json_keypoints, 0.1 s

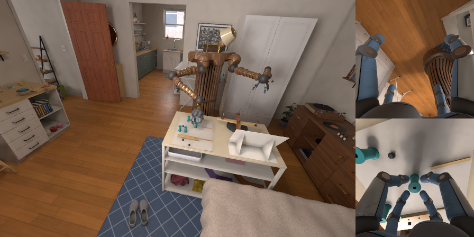R 494 -487 873, 0 1 -100, 100 -6 0, 49, tips 0 -34 179, 34 0 179, 0 34 179, -34 0 179. L 251 663 1080, 0 0 -100, 95 -31 0, 195, tips 0 110 179, 110 0 179, 0 -110 179, -110 0 179. Base. Camera 1700 -1247 1790, -78 34 -53, 37 93 6
{"right": {"points": [494.3, -487.7, 993.0, 460.1, -485.1, 873.0, 528.6, -489.0, 873.0], "thumb": [0.0, -33.9, 178.7], "index": [34.1, -0.2, 179.0], "middle": [-0.1, 34.3, 178.7], "ring": [-33.9, 0.1, 178.6]}, "left": {"points": [250.9, 662.4, 1200.0, 353.3, 629.4, 1079.9, 148.5, 695.9, 1080.1], "thumb": [0.0, 109.7, 178.8], "index": [109.8, 0.0, 178.8], "middle": [0.0, -109.8, 178.8], "ring": [-109.8, 0.0, 178.8]}, "base": [0.0, 0.0, 0.000]}

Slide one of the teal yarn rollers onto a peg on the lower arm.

{"right": {"points": [493.4, -487.6, 985.4, 459.4, -485.3, 865.3, 528.2, -489.2, 865.5], "thumb": [0.0, -34.0, 178.7], "index": [34.3, -0.2, 178.9], "middle": [-0.1, 33.8, 178.9], "ring": [-34.0, 0.1, 178.6]}, "left": {"points": [250.7, 662.7, 1200.0, 353.1, 629.5, 1080.0, 148.3, 696.0, 1080.0]}}
